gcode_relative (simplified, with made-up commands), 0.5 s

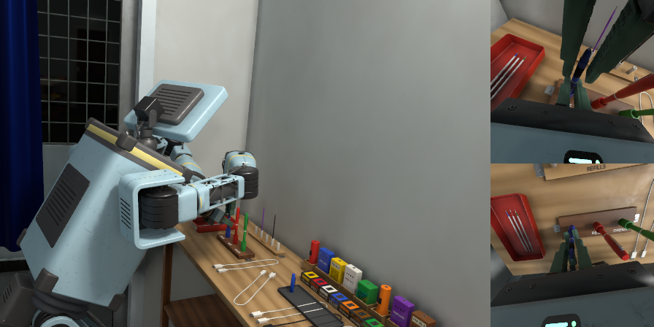R 536 103 128, -1 0 -100, -4 -100 0, 18. L 537 104 77, 83 4 -56, 4 -100 -1, 9. Base. Camera -399 -1254 678, 58 79 -21, 82 -57 9

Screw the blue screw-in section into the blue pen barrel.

T1 G91 G1 X-0.2 Y0.5 Z-0.8 A0.3 B-0.3 C49.3 S17.9
T2 G91 G1 X0.0 Y0.0 Z0.0 A0.0 B0.0 C0.0 S0.0
